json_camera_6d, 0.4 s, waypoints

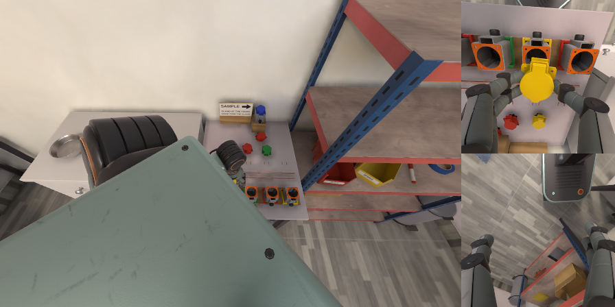R 262 533 485, 1 54 84, -63 -65 42, 126, tips 0 -75 146, 12 74 147, -12 74 147. L -1 119 707, -1 48 88, -100 -2 0, 37, tips 0 27 146, 12 -27 147, -12 -28 147. Base. Head 51 57. Camera 795, 0 -54 -84
{"right": {"position": [0.262, 0.533, 0.485], "rotation": [-0.780, 0.530, -0.334, -0.626, -0.654, 0.424], "gripper": 0.126, "thumb": [0.000, -0.075, 0.146], "index": [0.012, 0.074, 0.147], "middle": [-0.012, 0.074, 0.147]}, "left": {"position": [-0.001, 0.119, 0.707], "rotation": [-0.019, 0.876, -0.482, -1.000, -0.023, -0.001], "gripper": 0.037, "thumb": [0.000, 0.027, 0.146], "index": [0.012, -0.027, 0.147], "middle": [-0.012, -0.028, 0.147]}, "base": [0.000, 0.000, 0.000], "head": [0.894, 1.000]}

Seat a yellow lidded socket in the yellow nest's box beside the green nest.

{"right": {"position": [0.262, 0.533, 0.485], "rotation": [-0.780, 0.529, -0.335, -0.626, -0.654, 0.424], "gripper": 0.126, "thumb": [0.000, -0.075, 0.146], "index": [0.012, 0.074, 0.147], "middle": [-0.012, 0.074, 0.147]}, "left": {"position": [0.002, 0.139, 0.702], "rotation": [-0.010, 0.873, -0.488, -1.000, -0.015, -0.007], "gripper": 0.022, "thumb": [0.000, 0.019, 0.144], "index": [0.012, -0.021, 0.145], "middle": [-0.012, -0.021, 0.145]}, "base": [0.000, 0.000, 0.000], "head": [0.892, 1.000]}
